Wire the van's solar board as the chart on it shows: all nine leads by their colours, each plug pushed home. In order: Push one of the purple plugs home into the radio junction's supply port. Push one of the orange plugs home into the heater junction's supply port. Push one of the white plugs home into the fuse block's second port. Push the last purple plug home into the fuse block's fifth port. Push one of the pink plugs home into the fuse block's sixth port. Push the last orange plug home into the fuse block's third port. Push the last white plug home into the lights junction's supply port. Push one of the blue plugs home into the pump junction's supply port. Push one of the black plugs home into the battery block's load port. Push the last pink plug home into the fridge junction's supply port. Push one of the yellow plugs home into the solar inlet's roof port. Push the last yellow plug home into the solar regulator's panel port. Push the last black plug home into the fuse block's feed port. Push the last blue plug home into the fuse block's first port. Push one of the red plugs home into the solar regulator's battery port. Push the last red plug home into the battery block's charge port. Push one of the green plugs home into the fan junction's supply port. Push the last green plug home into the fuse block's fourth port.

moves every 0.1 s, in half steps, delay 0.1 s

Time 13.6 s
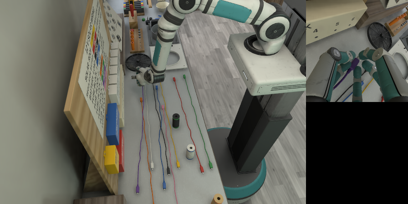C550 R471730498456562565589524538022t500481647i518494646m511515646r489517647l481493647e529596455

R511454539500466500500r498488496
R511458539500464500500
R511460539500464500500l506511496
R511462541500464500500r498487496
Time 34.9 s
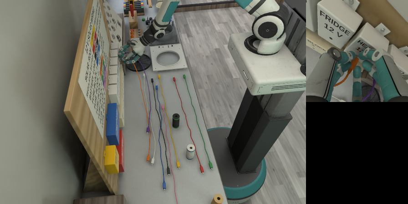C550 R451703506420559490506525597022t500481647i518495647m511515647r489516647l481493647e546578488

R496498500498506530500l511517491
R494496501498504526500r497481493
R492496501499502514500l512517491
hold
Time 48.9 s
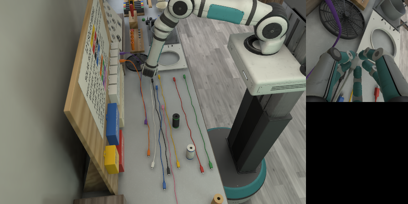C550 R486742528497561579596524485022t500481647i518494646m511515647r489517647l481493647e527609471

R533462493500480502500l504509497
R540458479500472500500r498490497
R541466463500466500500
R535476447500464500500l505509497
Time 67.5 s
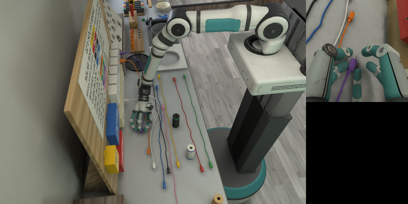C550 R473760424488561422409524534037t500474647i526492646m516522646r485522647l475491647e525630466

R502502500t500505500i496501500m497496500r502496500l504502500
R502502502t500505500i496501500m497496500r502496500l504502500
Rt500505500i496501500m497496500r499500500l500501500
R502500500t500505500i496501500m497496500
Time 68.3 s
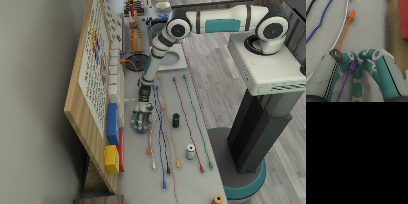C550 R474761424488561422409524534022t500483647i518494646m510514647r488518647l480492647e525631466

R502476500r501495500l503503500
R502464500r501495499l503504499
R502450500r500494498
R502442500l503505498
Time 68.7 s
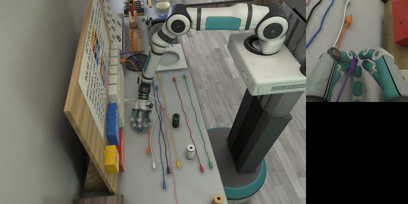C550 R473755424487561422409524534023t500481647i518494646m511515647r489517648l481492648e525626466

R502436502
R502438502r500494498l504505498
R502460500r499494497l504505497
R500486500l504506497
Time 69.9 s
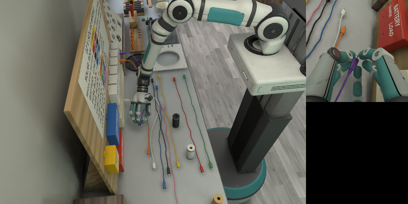C550 R473742424488561422409524534022t500481647i518494646m511515647r490517646l482493647e526612466

Rl503509498
Rr498491497
Rr498490497
Rl504509497
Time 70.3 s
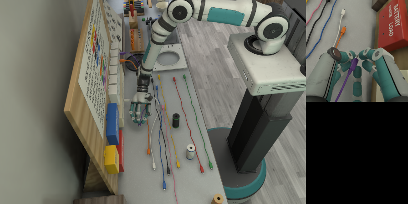C550 R474742424488561422409524534023t500481647i518494646m511515647r489517647l481493647e526612466

hold
Rl505509496
R504494504500502500500r498489496l505510496
R513474517500512500500
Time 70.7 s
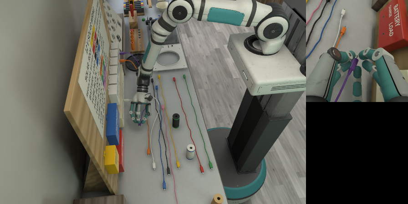C550 R474742424488561422409524534023t500481647i518494646m511515647r489517647l481493647e526612466

R523452532500522500500l505510496
R534448555500530500500r498488496
R540456574500534500500
R541466586500536500500
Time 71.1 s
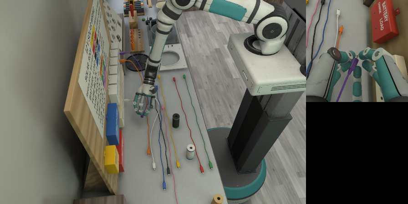C550 R479733433473561426417524550022t500481647i518494646m511515647r489517647l481493647e529600471

R540474592500536500500r498488495l505511495
R540482596500536500500
R540486598500534500500r498487495
R536490597500534500500
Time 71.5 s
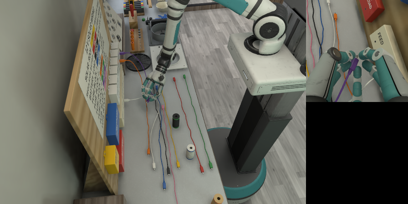C550 R487727454453561436434524571022t500481647i518494646m511515647r489517647l481493646e537590483

R532494599500534500500l506511496
R528500601500536500500l506512496
R520506600500536500500r498487496
R508512595502536500500r498486496
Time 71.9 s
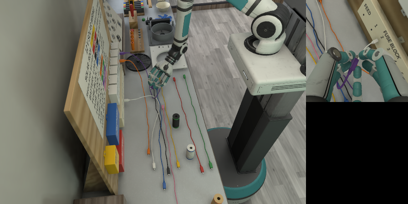C550 R493727477438561451456525586022t500481647i518494646m511515647r489517647l481493647e545588497

R496516590502536500500
R477524580500536500500
R456530571500538500500r497486495l506513495
R434532551502536498500r497486494l507513495
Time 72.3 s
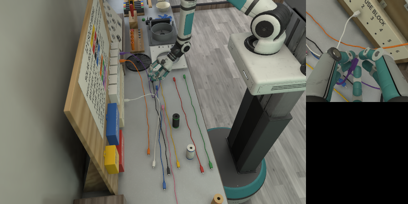C550 R489732497427561469481525595022t500481647i518494646m511515647r489516647l481493647e549592505

R415530531502532498500r497485494
R411526513502528500500
R416520501500524502500
R430512496500518500500l507514494
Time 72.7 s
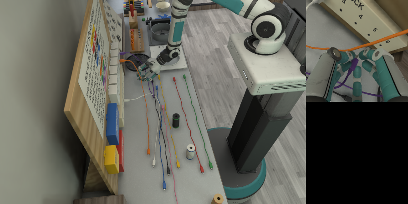C550 R471739504422562487504525597022t500481647i518494646m511515647r489516647l481493647e541600500

R448506494502512500500
R472502494
R492500495r497484494
hold
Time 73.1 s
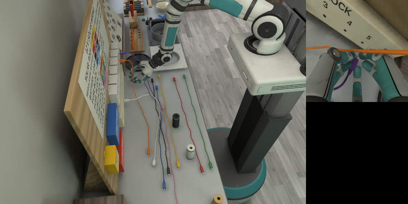C550 R461741504421562493511524596022t500481647i518494646m511515647r489516647l482493647e537604494

hold
Rr497484493l507515494
hold
R502498498
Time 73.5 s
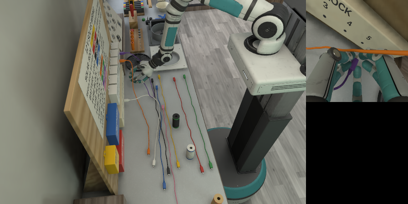C550 R461741504421561493511524596022t500481647i518494646m511515647r489516647l481493647e536604494

Rr497483494
R502498498
Rl508515493
Rr498483493
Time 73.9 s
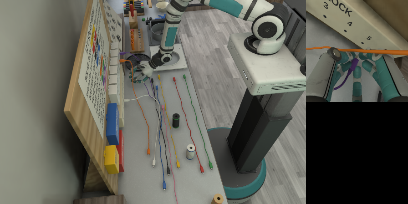C550 R461741503421561493510524596022t500481647i518494646m511515647r489516647l481493647e536604494

R498498498r498482493l508516493
R486496497
R472496496
R470496496
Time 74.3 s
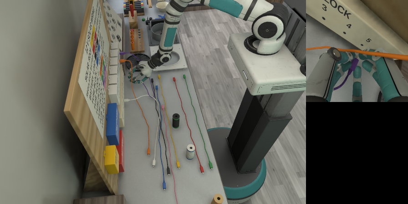C550 R459740503421561493511524596022t500481647i518494646m511515647r489516647l482493647e536605493

R474498496
R480496498
R486498499r497481492
R490498499l508517493
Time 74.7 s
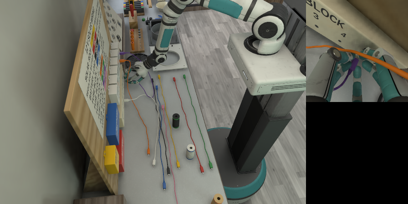C550 R453740502421561493510524596022t500481647i518494646m511515647r489516647l482493647e535606491

R492498499
R494498499
R494496499
R494496499500500504500
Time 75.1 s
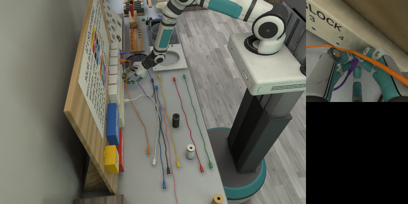C550 R451740502422562493511524596022t500481647i518494646m511515647r489516647l482493647e534607491

R494496500499500508500l508517492
R494496500499500518500r498480492
R494496500498500526500l508518492
R496498500498500530500
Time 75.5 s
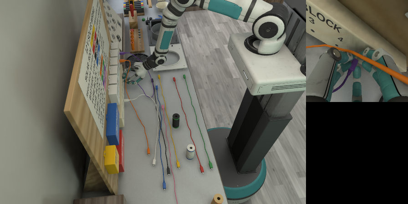C550 R451740502416555493509526596023t500481647i518494646m511515647r488516647l481493647e534609491

R496496500498500528500l509518492
R494496500499500518500
Rl510518492
R492492499501500506500r499479491
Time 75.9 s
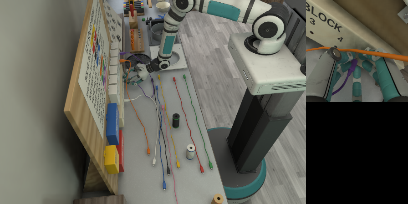C550 R451740502410542492505529596023t500481647i518494646m511515647r488517647l481494647e534616494

hold
R492494499r500479491l511518492
Rt500502500i499500500m499498500r500488496l506510496
R494496499i498501500r501496498l503503498
R496496500t500502499i498501499m498498499r502494498l505503498
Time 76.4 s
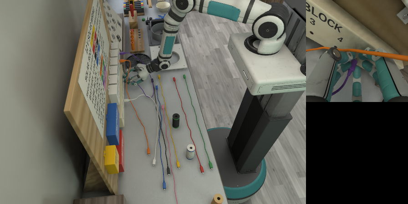C550 R451740502409542493505528596023t500481647i518494646m511515647r488517647l480494647e534616494

Rt500499499i501500499m500501499r501497498l502502498
R502498500t500494500i506498500m503505500r497501499l497501499
R512498501t500490501i509497501m506508501r495505500l493500500
R520502502500500502500r495505500l493500500
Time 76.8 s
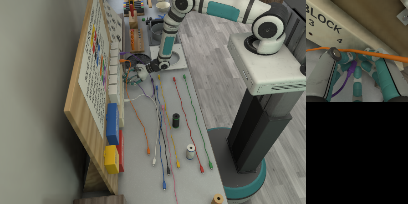C550 R450740502409541492504528596022t500481646i518494645m511515646r489518646l481492646e534617494

R528508502500500504500r496504500l494500500
R532512501499500506500t500503500i498500500m498498500r501498500l501501500
R526514500499500508500t500508499i494502500m495494499r504494500l506502500
R518514500499500510500t500511499i491503500m493491499r506491500l510503500
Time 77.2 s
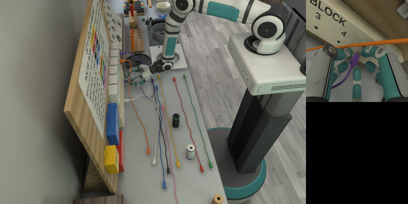C550 R456742503408538492504528596036t500474647i525492647m515521647r484522646l474492646e535619496

R510512501t500511500i489503500m494491500r507490500l511503500
R504508500t500504500i495502500m497496500r503496500l507502500
R502504498t500504500i494502500m498496500r503495500l505502500
R500500498t500502499i497501498m498497498r502497498l503501498
